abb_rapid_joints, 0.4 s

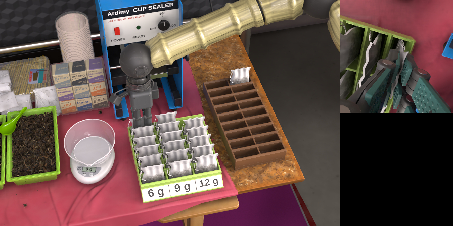R joints 115 36 55 89 111 73 2, 831 -221 80, 1 -1 -100, 66 -75 1, 5. Torso joints 424. Base. Camera 235 641 1274, 34 -58 -74, -87 -48 -2
MoveAbsJ [114.9,35.6,55.3,88.6,110.8,72.9,2.3], vmax, fine, tool0;
g_MoveTo 4.7;
Set_torso [423.7];
Set_base [0.0,0.0,0.0];

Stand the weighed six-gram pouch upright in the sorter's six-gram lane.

MoveAbsJ [114.9,35.7,55.3,88.7,110.7,72.8,2.4], vmax, fine, tool0;
g_MoveTo 18.7;
Set_base [0.1,0.0,0.0];
